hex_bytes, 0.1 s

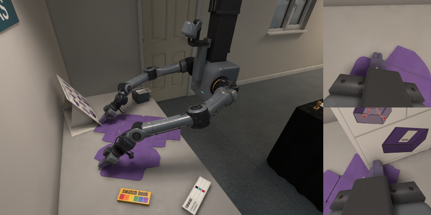R -402 733 940, -68 67 -29, -40 0 92, 0. L -296 739 581, -68 73 -6, -9 0 100, 0. Base. Camera 760, 1 55 84, 100 -2 0

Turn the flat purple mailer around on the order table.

7FF7FA800800800800FFF7E88017E980F7F87F0F25800800800
